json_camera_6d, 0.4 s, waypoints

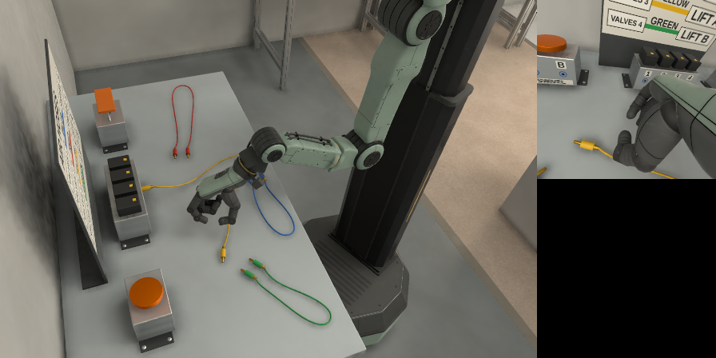R -144 117 1178, -9 89 44, -99 -11 2, 13, tips 22 34 128, 23 79 130, 8 52 89, -14 48 80. Base. Camera 1013, 5 -67 -74
{"arm": {"position": [-0.144, 0.117, 1.178], "rotation": [-0.071, 0.438, -0.896, -0.994, -0.111, 0.025], "gripper": 0.013, "thumb": [0.022, 0.034, 0.128], "index": [0.023, 0.079, 0.130], "middle": [0.008, 0.052, 0.089], "ring": [-0.014, 0.048, 0.080]}, "base": [0.000, 0.000, 0.000]}

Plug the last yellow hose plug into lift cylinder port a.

{"arm": {"position": [-0.117, 0.150, 1.173], "rotation": [0.041, 0.435, -0.900, -0.998, -0.019, -0.055], "gripper": 0.013, "thumb": [0.021, 0.033, 0.129], "index": [0.023, 0.079, 0.130], "middle": [0.008, 0.053, 0.089], "ring": [-0.014, 0.048, 0.080]}, "base": [0.000, 0.000, 0.000]}
